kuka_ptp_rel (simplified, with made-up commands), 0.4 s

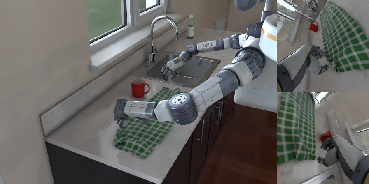R joints 46 57 -60 69 115 -39 -84, 535 -290 994, 34 -1 -94, 47 87 16, 34, tips 15 22 124, 21 71 125, 4 71 125, -13 72 121, -28 74 109. L joints 55 54 -70 65 117 -48 -95, 530 270 992, 33 2 -94, -23 97 -6, 34, tips 15 -22 124, 21 -72 125, 4 -71 125, -12 -72 122, -28 -73 109. Torso joints 747. Camera -48 1151 1749, 43 -77 -48, -88 -47 -2

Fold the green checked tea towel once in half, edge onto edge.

R: PTP_REL {A1 5.59, A2 8.26, A3 -12.32, A4 18.17, A5 -25.15, A6 12.65, A7 47.46}
L: PTP_REL {A1 4.10, A2 8.51, A3 -10.21, A4 17.29, A5 -12.07, A6 15.61, A7 34.70}
L: GRIP(33.9)
SET_torso({t1 -1.2})
